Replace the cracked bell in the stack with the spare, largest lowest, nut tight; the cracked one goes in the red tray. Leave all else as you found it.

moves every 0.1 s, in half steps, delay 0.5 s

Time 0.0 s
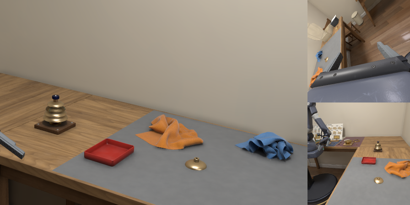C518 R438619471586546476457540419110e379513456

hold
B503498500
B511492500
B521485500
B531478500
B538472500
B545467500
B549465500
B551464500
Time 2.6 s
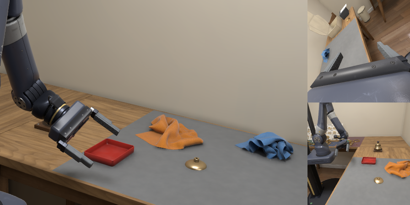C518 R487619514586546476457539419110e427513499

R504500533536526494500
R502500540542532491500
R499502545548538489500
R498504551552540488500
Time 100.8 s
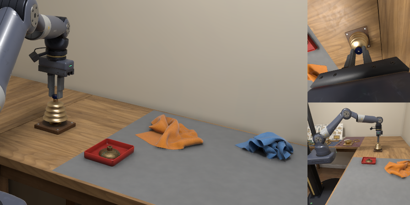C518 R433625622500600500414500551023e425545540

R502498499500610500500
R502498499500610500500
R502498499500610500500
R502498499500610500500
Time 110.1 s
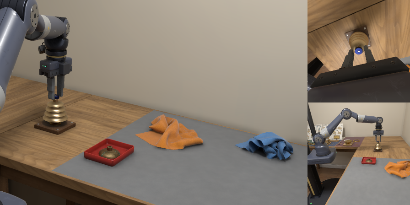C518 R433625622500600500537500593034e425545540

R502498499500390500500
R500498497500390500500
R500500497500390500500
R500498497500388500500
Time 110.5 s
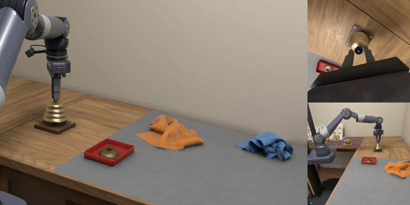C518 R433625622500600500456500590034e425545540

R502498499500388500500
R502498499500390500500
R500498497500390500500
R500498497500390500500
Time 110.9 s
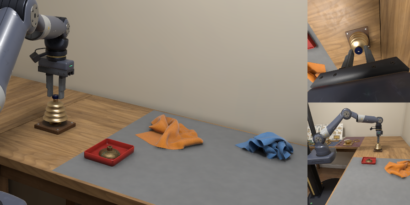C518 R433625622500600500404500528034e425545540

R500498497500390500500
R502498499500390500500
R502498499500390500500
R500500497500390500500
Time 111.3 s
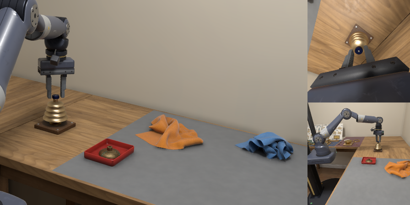C518 R433625622500600500415500447034e425545540

R500500497500396500500
R499498498501436502500
hold
R502498499500498500500
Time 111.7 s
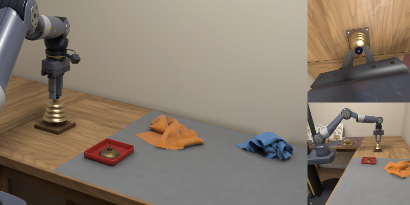C518 R433625622500600500482500402034e425545540

hold
hold
R500498497500500500467
hold
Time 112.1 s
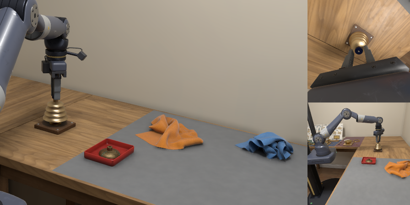C518 R432625622500600500541500409034e425545540

hold
hold
R502498499500508500500
R502498499500546500500
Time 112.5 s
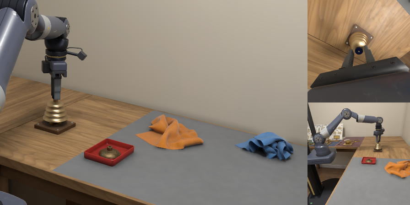C518 R433625622500600500541500409034e425545540

R502498499500588500500
R502498499500606500500
R502498499500610500500
R502498499500612500500
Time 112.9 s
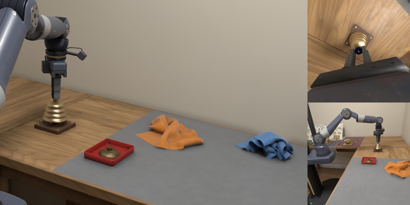C518 R433625622500600500540500408023e425545540

R502498499500610500500
R502498499500610500500
R502498499500612500500
R502498499500610500500
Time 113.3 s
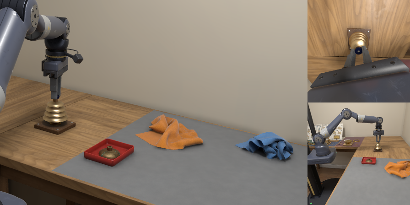C518 R433625622500600500477500403023e425545540

R502498499500612500500
R502498499499610498500
R502498499499612498500
R502498499502610499500
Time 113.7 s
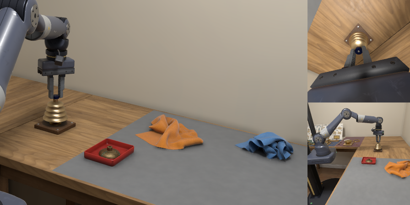C518 R433625622500600500413500451023e425545540

R502498499502610499500
R502498499500610500500
R502498499500610500500
R502498499500612500500
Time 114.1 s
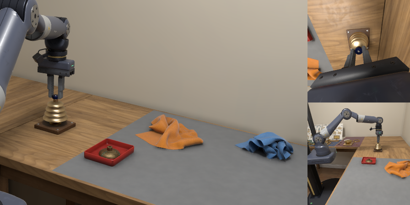C518 R433625622500600499405500533023e425545540

R502498499500610500500
R502498499500608500500
R502498499500610500500
R502498499499612498500
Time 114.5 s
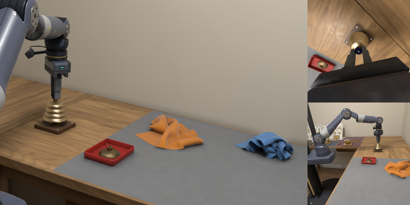C518 R433625622500600500461500592023e425545540

R502498499499612498500
R502498499500610500500
R502498499502602499500
R502498499502564499500
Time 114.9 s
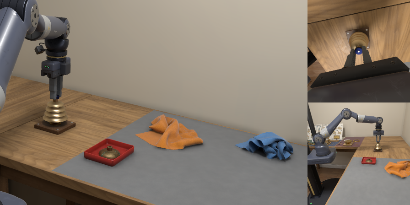C518 R433625622500600500541500591023e425545540

hold
R502498499500504500500
hold
hold
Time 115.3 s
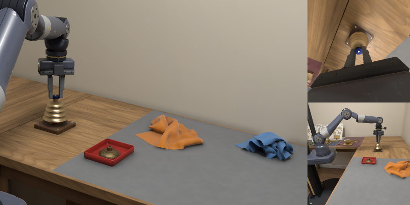C518 R433625622500600500595500531023e425545540

R502498499502498499510
hold
hold
hold
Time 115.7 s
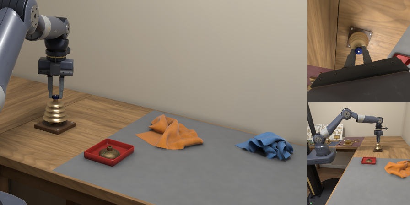C518 R433625622500600500599500512023e425545540

R500498497500492500500
R499498498500454500500
R499498498500414500500
R500498497500396500500
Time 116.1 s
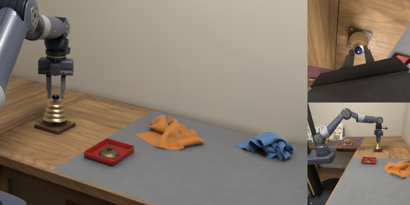C518 R433625622500600500599500512033e425545540

R500498497501392502500
R500498497498390501500
R502498499500390500500
R502500499500390500500
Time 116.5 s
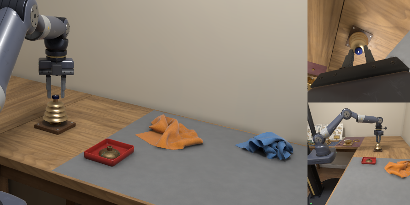C518 R433625622501600500593499536033e425545540

R500498497500392500500
R500498497500392500500
R500498497500390500500
R502498499500390500500
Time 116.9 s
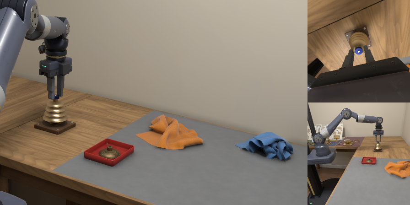C518 R433625622500600500538500593033e425545540

R502498499500392500500
R500498497498392501500
R500498497498392501500
R500500497500392500500
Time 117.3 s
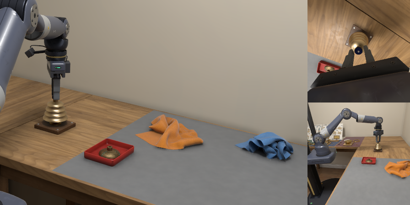C518 R433625622500600500457500591033e424545540

R502500499501390502500
R502498499501390502500
R502498499500390500500
R500498497500392500500
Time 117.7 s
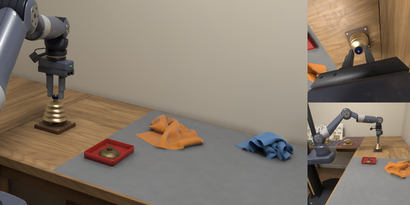C518 R433625622500600500405500530033e425545540

R500498497500392500500
R500498497500392500500
R500498497500390500500
R502498499501390502500
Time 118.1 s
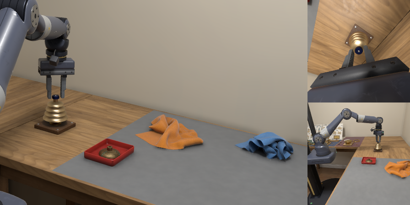C518 R433625622500600500413500450033e425545540

R502498499501390502500
R502498499502390499500
R500498497502398499500
R500498497500436500500
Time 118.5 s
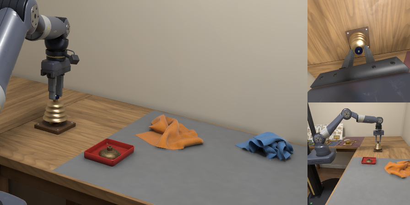C518 R433625622500600500477500403033e425545540

R500498497500478500500
hold
hold
R502498499500500500467
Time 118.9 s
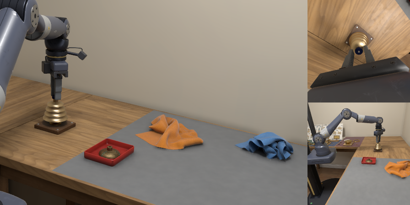C518 R433625622500600500556500417033e425545540

hold
hold
hold
hold
hold
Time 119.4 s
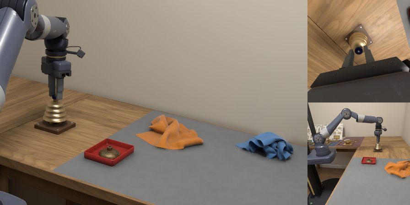C518 R433625622500600500570500429033e425545540

R500498497501524502500
R500498497500564500500
R500498497500592500500
R499498498500602500500
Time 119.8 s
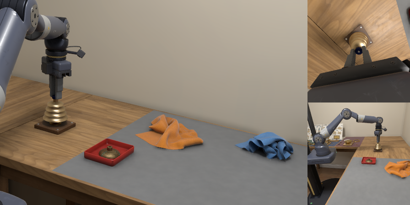C518 R433625622500600500570500429023e425545540

R499498498500602500500
R499498498500604500500
R499498498500604500500
R499498498500602500500
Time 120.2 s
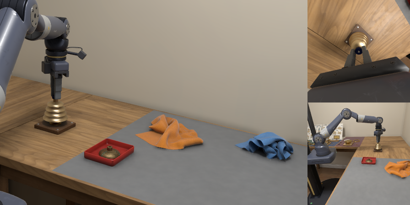C518 R433625622500600500544500410022e425545540

R500498500500600500500
R500498500500600500500
R500498500500602500500
R500498500500604500500
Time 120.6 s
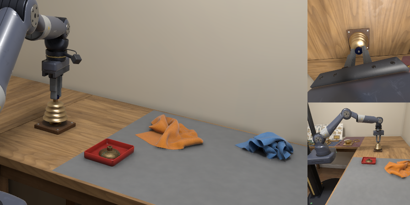C518 R433625622500600500468500405022e425545540

R500498500502602499500
R500498500502604499500
R500498500502604499500
R500498500502602499500
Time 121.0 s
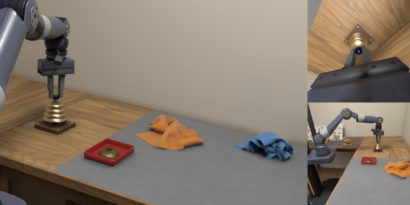C518 R433625622500600500412500453022e425545540

R500498500502602499500
R502498499502604499500
R502498499500604500500
R502498499500602500500
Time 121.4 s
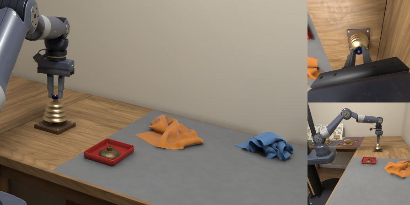C518 R433625622500600500404500529022e425545540

R502498499502602499500
R502498499502602499500
R502498499500602500500
R502498499500602500500
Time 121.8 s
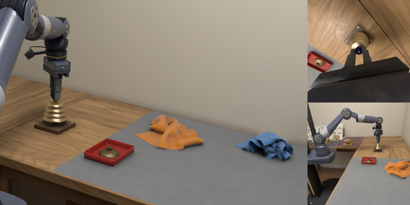C518 R432625622500600500452500588022e425545540

R502498499500596500500
R502498499500582500500
R502498499500564500500
R502498499500548500500
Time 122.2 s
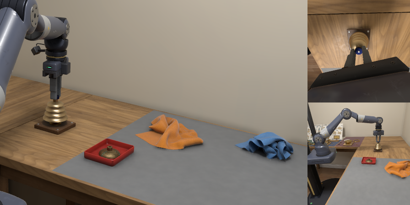C518 R432625622500600500526500596022e425545540

R500498497502532499500
R500498497502516499500
hold
hold
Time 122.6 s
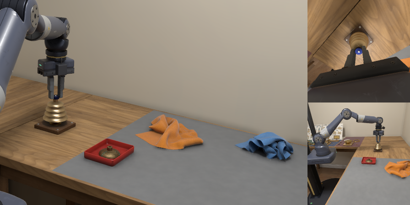C518 R433625622500600500580500561023e425545540

R500498497500502500537
hold
hold
hold
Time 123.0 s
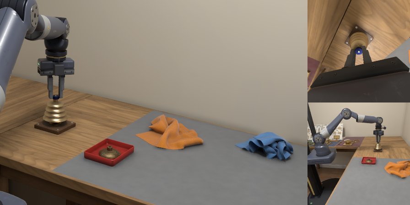C518 R433625622500600500589500545023e425545540

R502500499
hold
hold
hold
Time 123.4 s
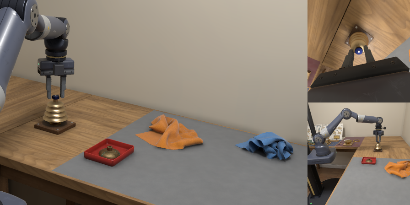C518 R433625622500600500590500544038e425545540

R500488497
R500470497
R500454490504500502500
R496442480514502507500
R495444468522502511500
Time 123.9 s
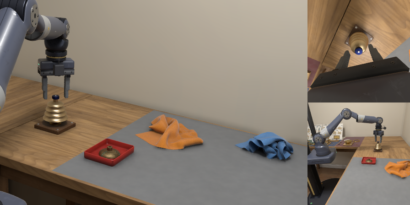C518 R433625622500600500590500544060e425545540

R494458458526502512500
R493472457529504513500
R492474455530504514500
R492472455529504513500
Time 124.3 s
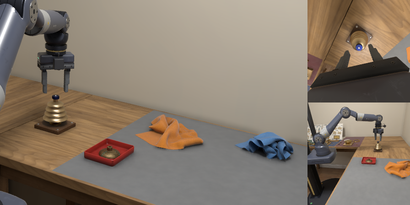C518 R432618621499600503590500544060e425542538

R493474457529504513500
R495478463525502511500
R497484471516502507500
R497490484509502505500
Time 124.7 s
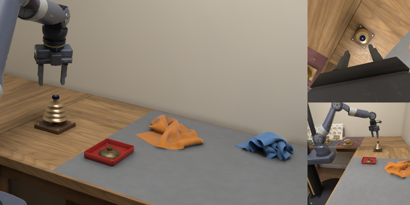C518 R431610613490597523591500542060e425526522

R499494493
hold
hold
hold
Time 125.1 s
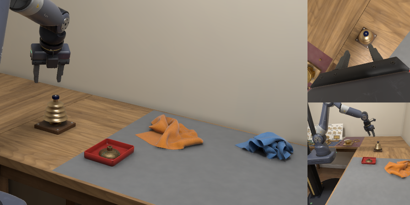C518 R429605604483589542592500539060e425516506

hold
hold
hold
hold
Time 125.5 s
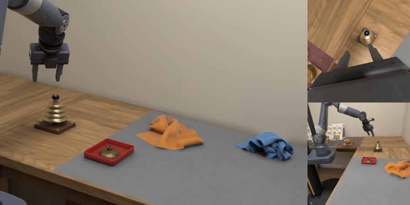C518 R429604603481588544592500539060e425514503

hold
hold
hold
hold
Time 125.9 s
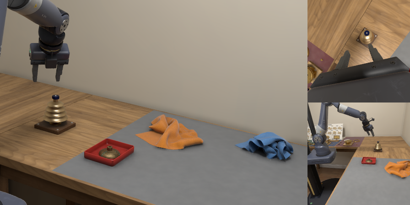C518 R429604603481588544592500539060e425514503

hold
hold
hold
hold
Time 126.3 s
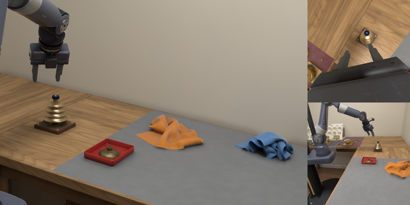C518 R429604603481588544592500539060e425514503

done
